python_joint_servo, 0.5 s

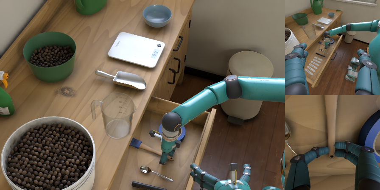R joints 96 32 -59 75 -115 91 -26, 576 -34 0, 0 1 -100, -8 -100 -1, 11, tips 0 -16 129, 12 13 130, -12 12 130. L joints 34 87 61 119 -46 84 -98, 361 258 479, 38 -78 -50, -91 -42 -2, 126, tips 0 75 145, 12 -74 147, -12 -74 147. Torso joints 283. Camera 367 946 1540, 20 -62 -76, -94 -34 2
right.servo_j([1.667, 0.559, -1.026, 1.307, -2.002, 1.584, -0.458])
right.gripper.move(0.011)
right.move_thumb(0.000, -0.016, 0.129)
right.move_index(0.012, 0.013, 0.130)
right.move_middle(-0.012, 0.012, 0.130)
left.servo_j([0.599, 1.526, 1.062, 2.085, -0.806, 1.461, -1.712])
left.gripper.move(0.126)
left.move_thumb(0.000, 0.075, 0.145)
left.move_index(0.012, -0.074, 0.147)
left.move_middle(-0.012, -0.074, 0.147)
torso.move(0.283)

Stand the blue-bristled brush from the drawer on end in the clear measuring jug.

right.servo_j([1.675, 0.618, -0.992, 1.502, -1.964, 1.681, -0.296])
right.gripper.move(0.000)
right.move_thumb(0.000, -0.003, 0.122)
right.move_index(0.012, 0.002, 0.126)
right.move_middle(-0.012, 0.002, 0.126)
